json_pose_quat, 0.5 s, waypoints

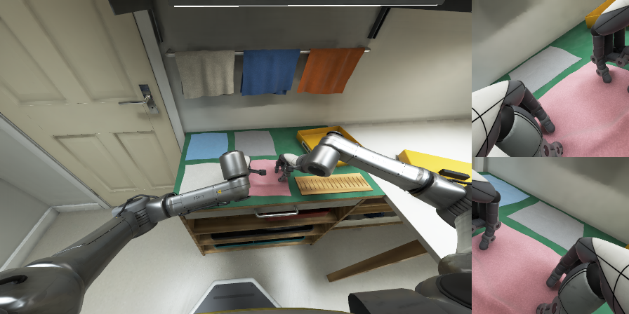R 548 -220 17, 0 21 -98, 100 7 2, 15, tips 15 29 135, 17 73 135, 7 47 80, -11 43 71. L 548 -82 15, 0 -14 -99, -98 17 -2, 6, tips 16 -35 133, 16 -68 135, 7 -47 79, -11 -43 71. Base. Head -4 45. Camera 135 -7 563, 70 -4 -71, -6 -100 0
{"right": {"position": [0.548, -0.220, 0.017], "rotation": [0.070, -0.678, -0.728, -0.077], "gripper": 0.015, "thumb": [0.015, 0.029, 0.135], "index": [0.017, 0.073, 0.135], "middle": [0.007, 0.047, 0.080], "ring": [-0.011, 0.043, 0.071]}, "left": {"position": [0.548, -0.082, 0.015], "rotation": [0.046, 0.641, -0.764, 0.051], "gripper": 0.006, "thumb": [0.016, -0.035, 0.133], "index": [0.016, -0.068, 0.135], "middle": [0.007, -0.047, 0.079], "ring": [-0.011, -0.043, 0.071]}, "base": [0.000, 0.000, 0.000], "head": [-0.064, 0.792]}

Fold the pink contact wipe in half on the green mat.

{"right": {"position": [0.548, -0.220, 0.014], "gripper": 0.016, "thumb": [0.015, 0.028, 0.134], "index": [0.017, 0.074, 0.135], "ring": [-0.011, 0.044, 0.072]}, "left": {"rotation": [0.046, 0.641, -0.765, 0.051], "gripper": 0.012, "thumb": [0.015, -0.032, 0.134], "index": [0.017, -0.068, 0.134], "middle": [0.007, -0.047, 0.080], "ring": [-0.011, -0.044, 0.071]}}
